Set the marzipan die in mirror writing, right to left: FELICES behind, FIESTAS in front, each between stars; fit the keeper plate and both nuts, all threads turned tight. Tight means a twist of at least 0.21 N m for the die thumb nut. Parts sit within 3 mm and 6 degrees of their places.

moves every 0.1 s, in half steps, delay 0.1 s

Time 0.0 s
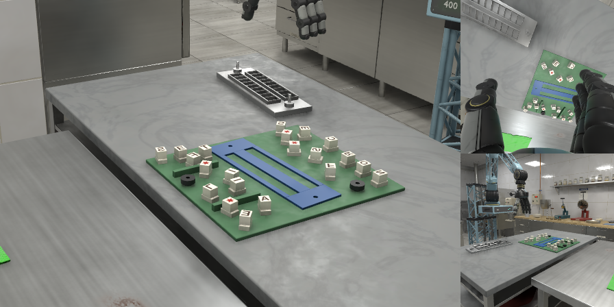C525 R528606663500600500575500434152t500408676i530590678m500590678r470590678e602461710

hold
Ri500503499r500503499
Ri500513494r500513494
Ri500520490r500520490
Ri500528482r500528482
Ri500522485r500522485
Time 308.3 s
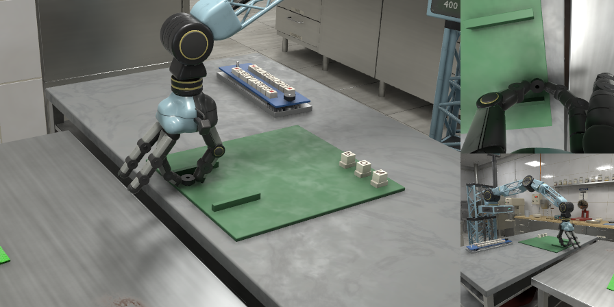C525 R482665587500600501407501464024t500475675i530615665m500523677r470618662e576546631

R500492500t500508498m500488497r500496504
R500474500t500509497i500500499m500487496r500495503
R500440502500498502500t500510497i500499501m500486495r500496503
R500402506500494502500t500510497i500499501m500484495r500498501
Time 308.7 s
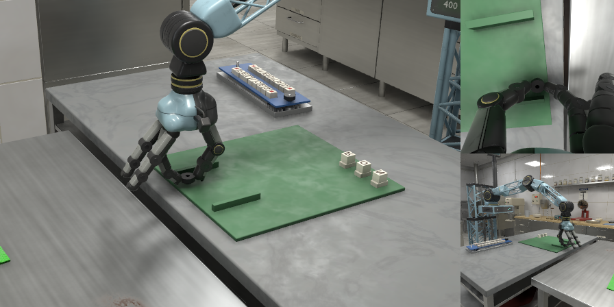C525 R482662588500600500407500464023t500476675i530616664m500522678r470613667e577541632

R506398533500492500500t500511496m500483494r500497502
R512426575500488498500t500512496i500499500m500482493r500495503
R515462611500486498500i500498501m500480493r500494504
R516484626500486498500t500513495i500498502m500479492r500494503e509420539
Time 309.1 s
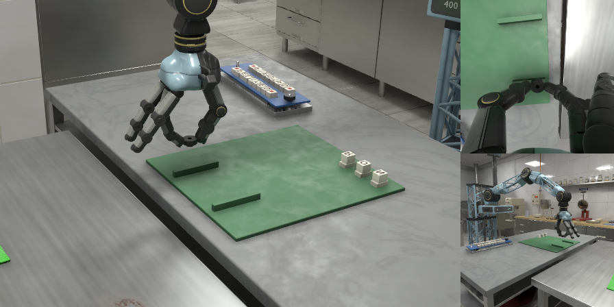C525 R483644598499600500410499457022t500477675i530614666m500522678r470609669e581521638

R517496628502484499500t500514495i500493505r500494503
R517500626502482499500t500515495i500492505m500477491r500494503
R517500628502482499500i500494504m500476491r500495503
R516498632500482500500i500495503r500494503
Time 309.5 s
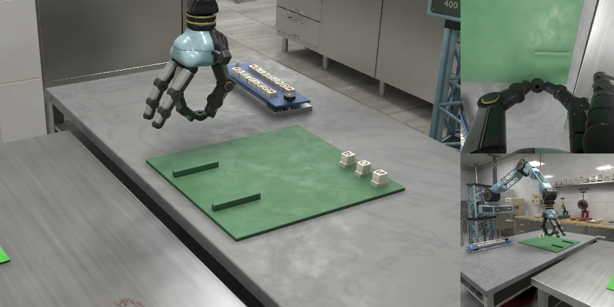C525 R487643626500600500416500446022t500477675i530607670m500522678r470602673e580506648

R517498628500482500500i500494503m500477491
R517498628502482499500t500514495i500495503m500478491r500496502
R517498626502482499500t500513496i500496502m500479492
R517500626500480498500i500496502r500498501e490466564
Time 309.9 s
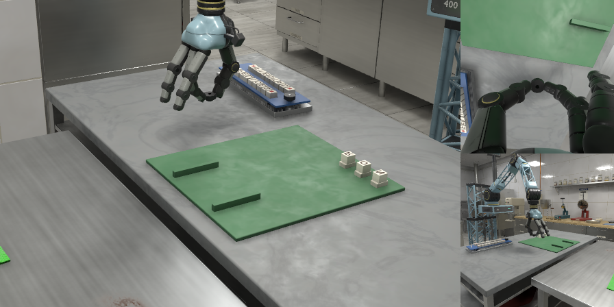C525 R492643654500600500424500435022t500477675i530602673m500522678r470596675e578496663

R517498628500480500500m500480492
R517498628502480500500t500512496i500497501
R517498628502482499500i500497501m500481493
R517500628500482498500t500511496i500497501m500482493
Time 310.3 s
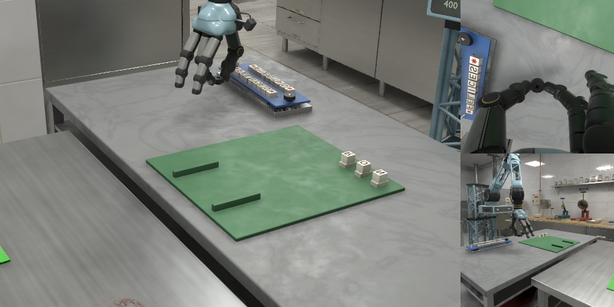C525 R496643681499600500435500424022t500477675i530598675m500522678r470595676e576489679

R517500628500482500500i500497501
R517498628500482500500
R517498628502484499500
R517500628502484499500e492490572
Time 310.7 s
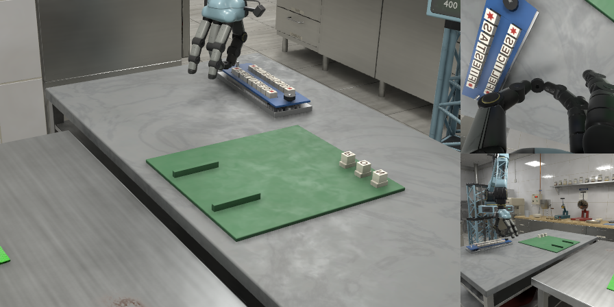C525 R500643709500600500446500416022t500477675i530595676m500522678r470595676e574485697

R517500628500486500500e495492575
R517498628500486500500e497494578
R516498622500488500500e498496574
R516500609502490500500
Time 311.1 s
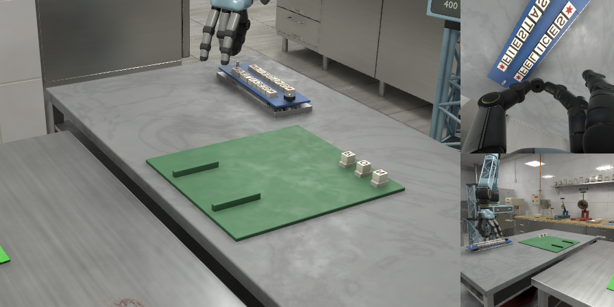C525 R504642737500600500455500410022t500477675i530594676m500522678r470595676e573484714

R512506590502494500500
R510514565
R505518538
R502516517
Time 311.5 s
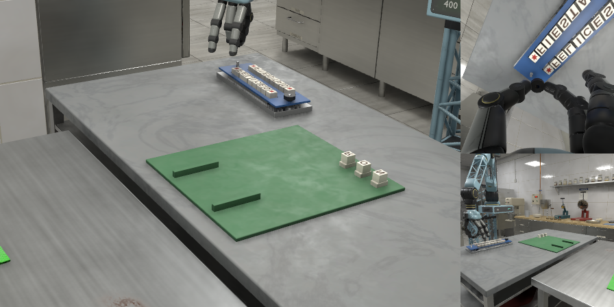C525 R507644754500600500459500409022t500477675i530594676m500522678r470595676e572485723

R501508504
R500502500
hold
hold
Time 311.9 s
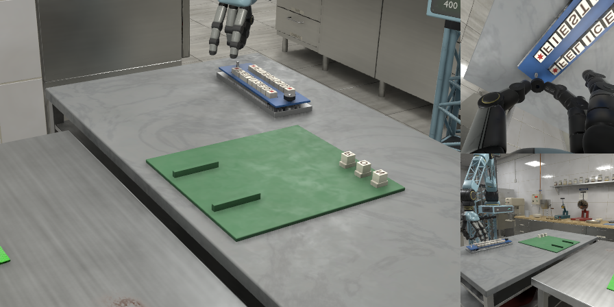C525 R506646755500600501459500409022t500477675i530594676m500522678r470595676e571486724

hold
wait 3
R501514502
R501528504
R501534504
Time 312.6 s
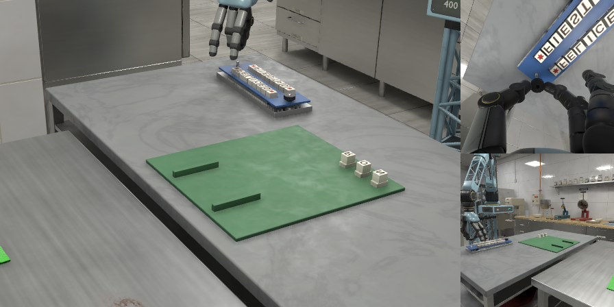C525 R507649756500600501459500409022t500477675i530594676m500522678r470595676e570488724

R500530500
R500520498
R500514500
hold
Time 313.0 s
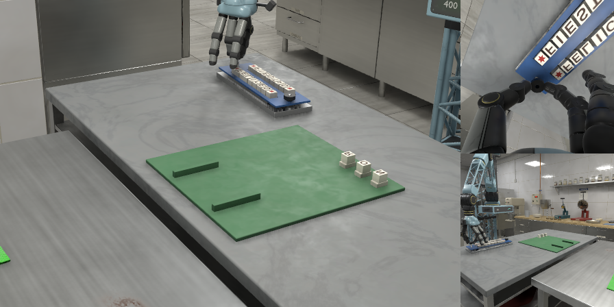C525 R507654756500600501459500409022t500477675i530594676m500522678r470595676e567491725

hold
hold
hold
hold
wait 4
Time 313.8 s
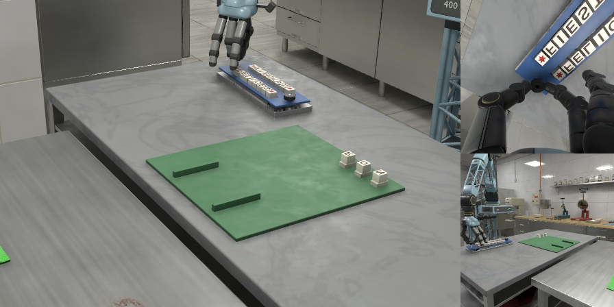C525 R507654756500600501459500409022t500477675i530594676m500522678r470595676e567491726

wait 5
R500502500
R500506500
R500510500
R500510500
R500508500
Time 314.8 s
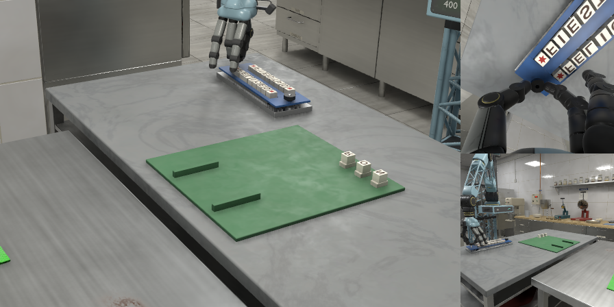C525 R507656756500600501459500409022t500477675i530594676m500522678r470595676e566492726

R500508500
R500510500
R500510500
R502508500
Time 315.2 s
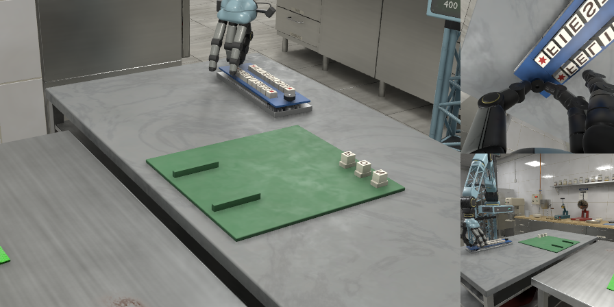C525 R506658756500600501459500409022t500476675i530594676m500522678r470595676e565493726

R500506498
hold
R500500500t500513495m500481493
hold
hold
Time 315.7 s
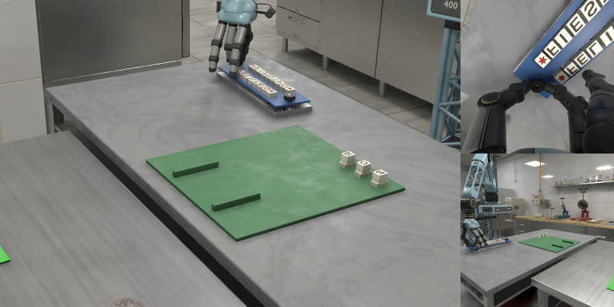C525 R506658756500600501459500409022t500476675i530594676m500522677r470595676e565493727

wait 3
Rt500514495m500480492
Rm500479492
hold
hold
R500502498500544500500
R500502498500590500500
R500502498500606498500
R498502500500606498500
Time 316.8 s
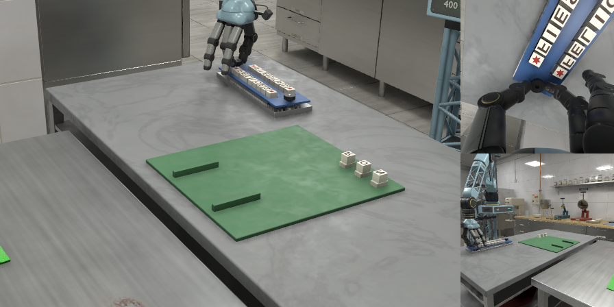C525 R507658756500600501425500434022t500476675i530594676m500522677r470595676e563495719

R498502500500606500500e486520441
R498502500500604500500
R498502500500604500500
R498502500500602500500
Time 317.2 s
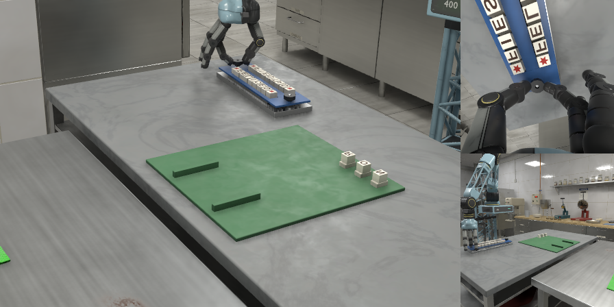C525 R506658756501600500400501506022t500476675i530594676m500521677r470595676e561499708

R498502500500600498500e488530443
R498502500500598498500
R498502501502596500500
R498502501502594500500
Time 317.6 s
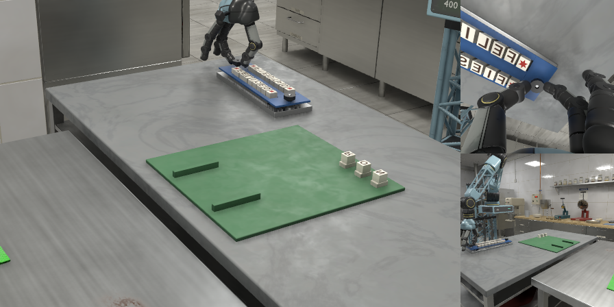C525 R506658756501600499431501572022t500476675i530594676m500521677r470595676e559505697

R498504501500592500500
R497504503500592500500e492534457
R497502503500592500500
R497502503502592499500
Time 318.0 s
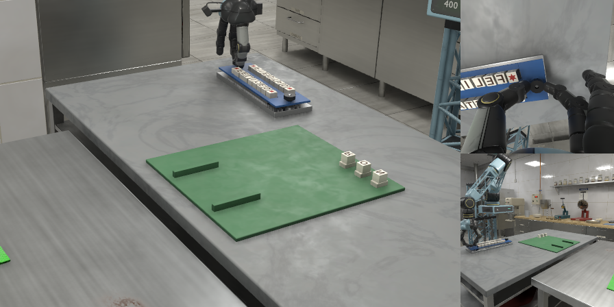C525 R507659756501600499493501600022t500476675i530594676m500521677r470595676e557511688

R497504503500592500500
R497504503500590500500
R499504504502588500500t500516494e494532467
R499504504502588499500
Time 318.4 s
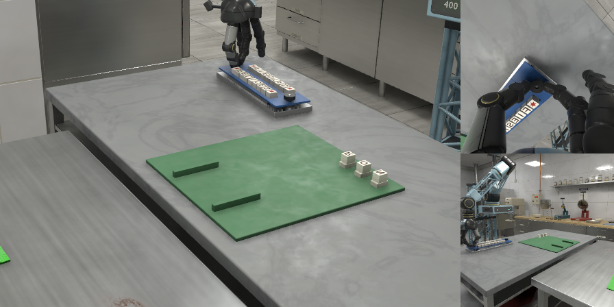C525 R507659756500600498557501582022t500476675i530594676m500521677r470595676e556516682

R499504504500588500500
R499504506500588500500m500479492e494532474
R500502506502586500500t500516494m500478491
R501504504502582499500t500517494m500477491
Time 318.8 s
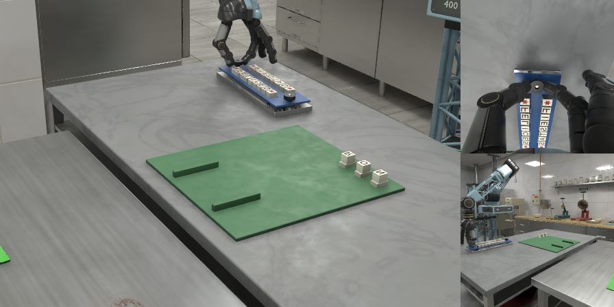C525 R506659756500600499595500530022t500476675i530594676m500521677r470595676e556522675

R500504506500554500500
R500502506500520500500
hold
hold
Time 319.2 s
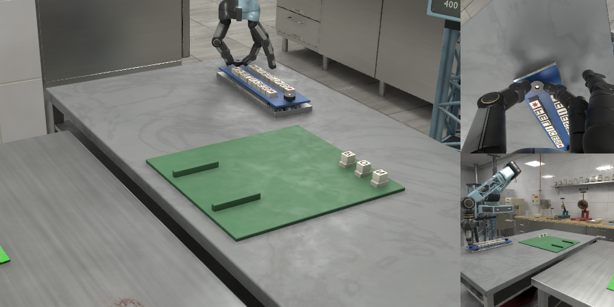C525 R506659756500600499600500499022t500476675i530594676m500521677r470595676e555524674

R500502506500486500500t500509497m500487496
R500500506500470500500t500501500m500499500e501496504
R501496502502444500500t500499500m500501500
R500492498502422500500t500499500
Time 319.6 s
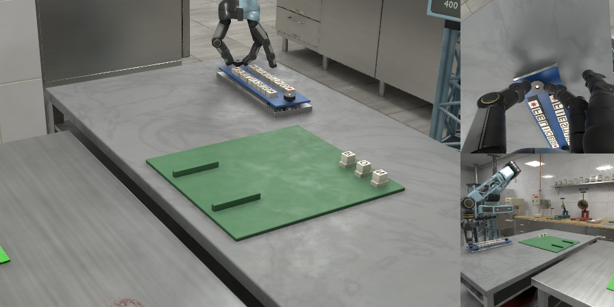C525 R506658756500600499599500515024t500476675i530594676m500523678r470595676e556523675

R501490496500412500500t500499500
R500494498500412500500m500500499e505472520
R500498500500414500500t500499499m500500499e506462534
R500500500500414500500e510436575
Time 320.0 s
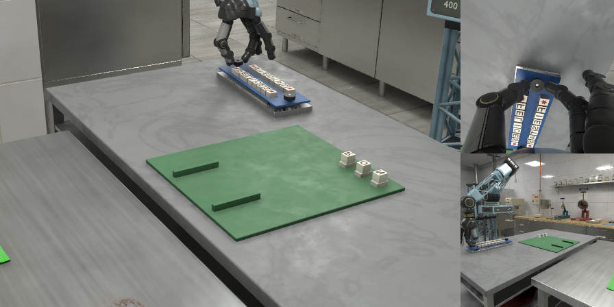C525 R506657756500600500570500571027t500474676i530594676m500524677r470595676e557515681

R498498501500410502500e511432585
R498496501500408502500
R499498498500408500500i500506497m500501500r500505497
R500500498500408500500
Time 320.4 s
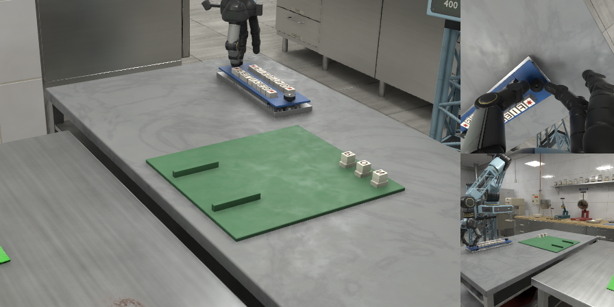C525 R506657756500600500509500600028t500473675i530594676m500524677r470595676e559504696

R501500502500406500500i500505498r500505498
R500498500498404500500t500500501i500510495m500500501r500510495
R500500498498404500500t500499501i500516490m500501501r500513492
R500500500500402500500i500518488r500516490
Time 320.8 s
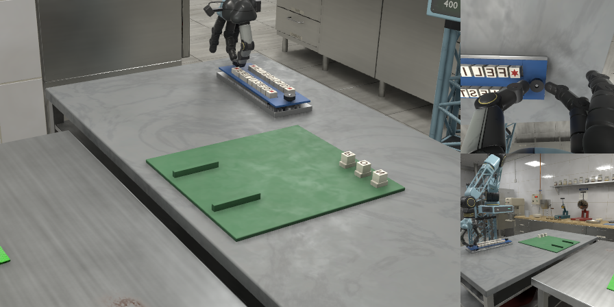C525 R506657755500600500441500581029t500473675i530604672m500525678r470604672e561499707

R502500500500398500500i500515490r500514491
R500498500500396502500i500510493r500510493
R500498502500396502500i500506495r500507494
R500500500498396500500e510490550
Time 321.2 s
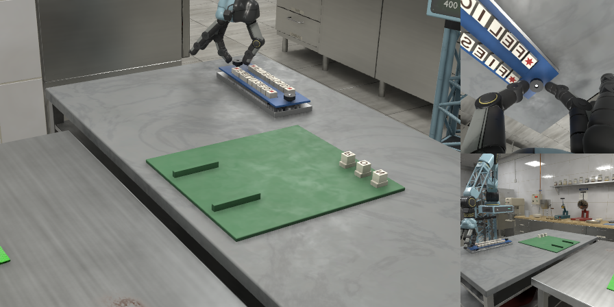C525 R506657756500600500401500517031t500472676i530622659m500526678r470620661e564494719

R498500500500394500500r500503497
R500500498500392500500
R502502500500392500500r500503497
R500510502500390500500i500503497r500503497
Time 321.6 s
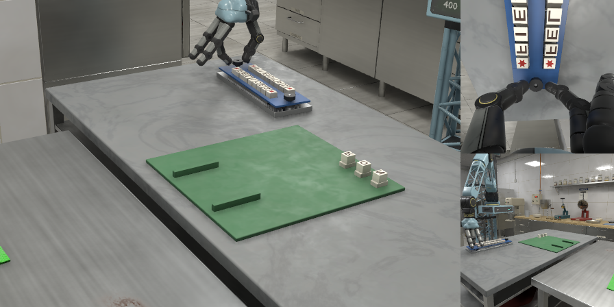C525 R506657756500600500420500440031t500472676i530620661m500526678r470619662e566493730

R500512500498412500500r500506495
R500506500498456500500
R502500500500488502500i500503497
R500500498i500503497
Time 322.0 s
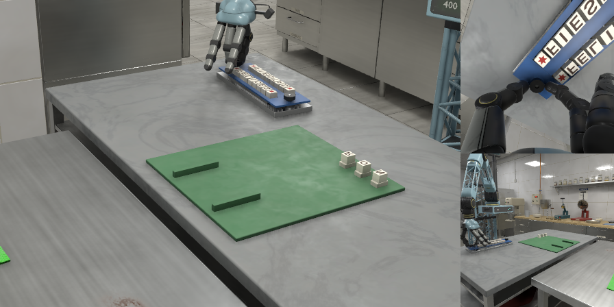C525 R506659756501600500460500408031t500472676i530619662m500526678r470622659e567493737

R500500498500502500500i500506494
R500500500t500503500m500497500r500501499
R502502500t500505500m500495500
R504502501500522500500t500502500m500499500
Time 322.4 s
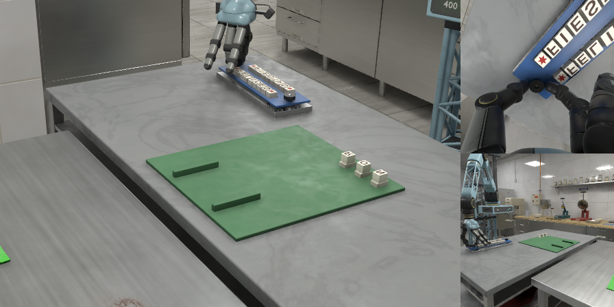C525 R506659756500600500460500408029t500473676i530618662m500525678r470624658e567493737

R502500500500568500500t500505498i500505496m500493497r500499500
R500500498500602500500t500511496i500501499m500481493r500497503
R499502498500612498500t500518492i500497502m500471487r500494505
R500500500500610498500t500521491i500493506m500469486r500493506e484512434
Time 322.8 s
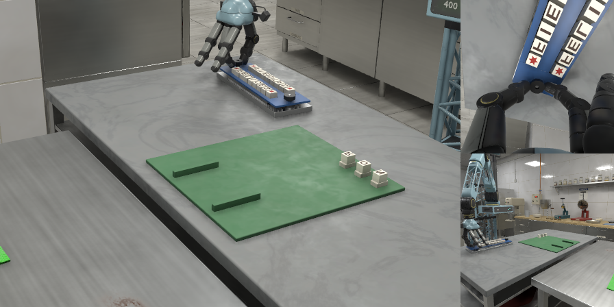C525 R506659756500600500418500443023t500475675i530619662m500521677r470620661e565494728

R500500500500608500500t500522491i500493505r500492506
R500500498500606500500t500521492i500496503r500492506
R500500498500606500500i500497502
R499500498502604499500i500495503r500498501
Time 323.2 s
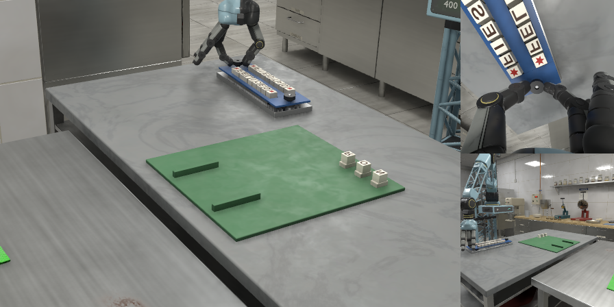C525 R506660756500600499402500521021t500476675i530611668m500521677r470610669e562497716

R499500498500602498500t500520492i500497502m500471487
R499500498500602500500i500497502r500499500
R499500498500600500500i500496502
R499500498500596498500i500498501m500472488e490528442
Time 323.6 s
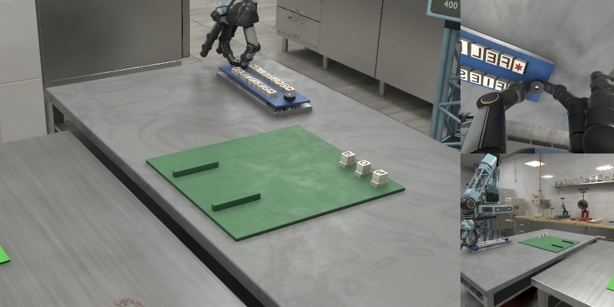C525 R507660756500600499445501584021t500476675i530607671m500521677r470603673e560501704

R499500498500596498500
R499500498502594500500i500497501
R499500498502592500500
R499500498500590500500
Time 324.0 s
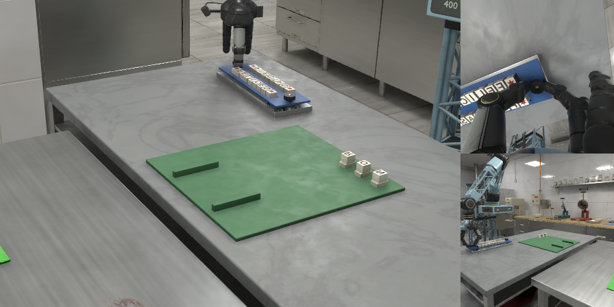C525 R507659756500600500514500599022t500476675i530603673m500521677r470602674e558507693

R499500498500590500500t500518493i500495502m500472488
R499500498500590500500i500495503e494532457
R499500498500588500500t500516494i500494502m500475489
R499500498500588500500i500496502r500506496
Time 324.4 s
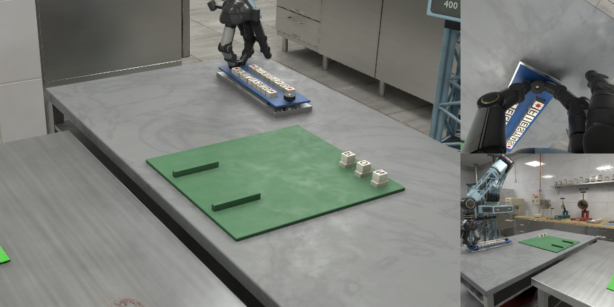C525 R507659755500600500573500568022t500477675i530598675m500522677r470602674e557513685

R499500498500568500500
R500500498500532500500m500473489
R500500498500508500500
hold
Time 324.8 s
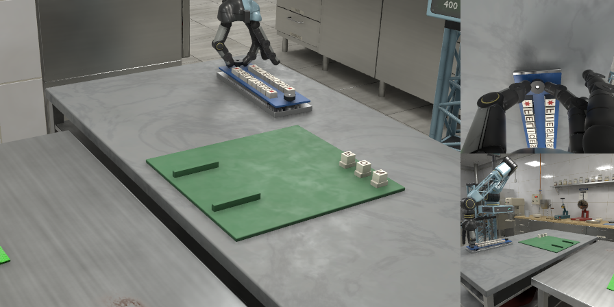C525 R506659755500600500594500534022t500477675i530595677m500522677r470602674e557516681

hold
R500500498500484500500t500508497m500486495r500503498
R500498498500466500500t500499500m500499500r500501500
R500492500498442500500m500501500e503480519
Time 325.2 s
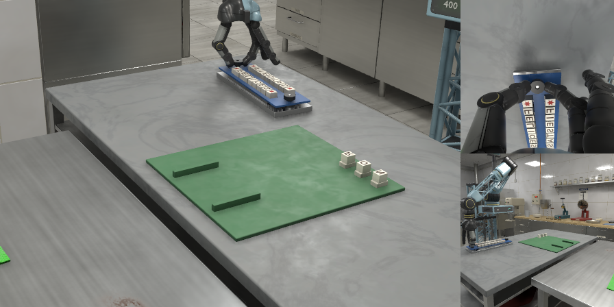C525 R506659755500600500592500540022t500477675i530594677m500522677r470602674e557515682

R500488500498420500500t500499500
R502490500500410500500t500499500
R501492502500408500500t500498500i500502499m500500499
R500496500500408500500i500506497r500503498
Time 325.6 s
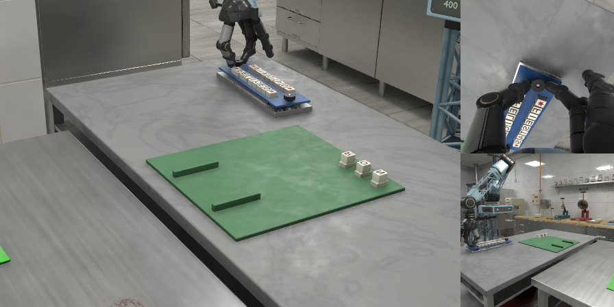C525 R507658755500600500554500584027t500475675i530594677m500525678r470603673e558508689

R498500501500408500500
R500500500500408500500i500504498
R500500500498406500500i500505498r500503498e506476543
R502500500498404500500
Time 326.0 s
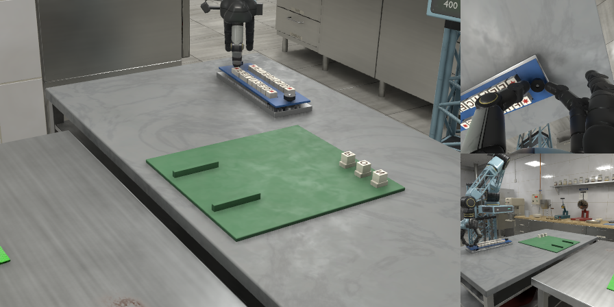C525 R506657755500600500487500599029t500473675i530600674m500525677r470606672e560503699

R500500502500404500500
R500498502500402502500t500499500i500508495r500508495
R500498500500402502500i500512492m500501501r500512491
R502500500500402500500i500512492
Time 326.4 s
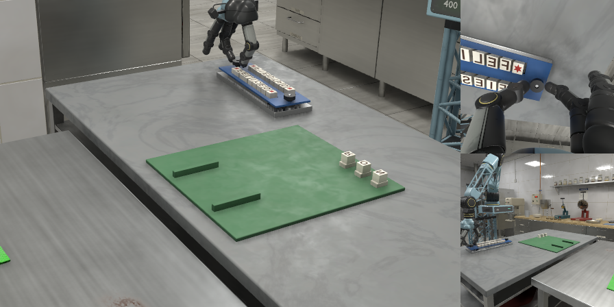C525 R506657756500600500424500564029t500473675i530607671m500525677r470611668e562497710

R500500500500400500500t500499501i500509493
R500498500498396500500i500507494r500505496e510486550
R502498500498394500500i500507494r500505496
R500500500500392500500i500506495r500504496
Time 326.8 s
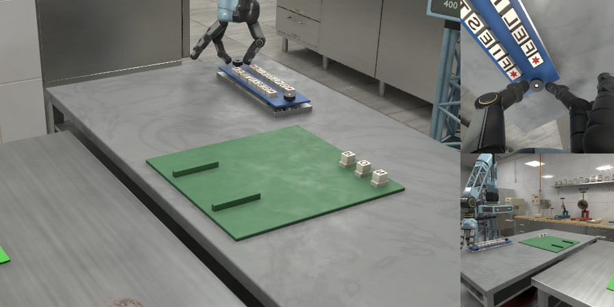C525 R506658756500600500400500493031t500472676i530618662m500526678r470621661e564494721

R500500500500390500500i500505496r500503498
R500506500500390500500
R500512500500390502500r500503497
R500510500498422501500
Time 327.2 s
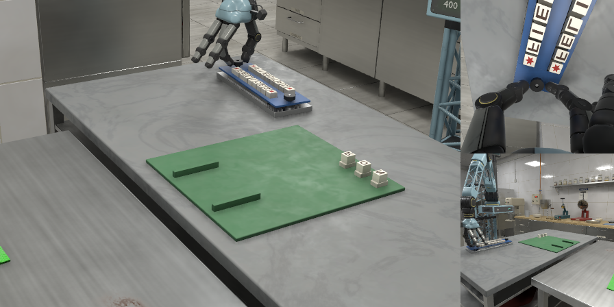C525 R506659756500600500438501421032t500472676i530624657m500526678r470623658e566493734

R502504500498468500500
hold
hold
Rt500501500m500499500
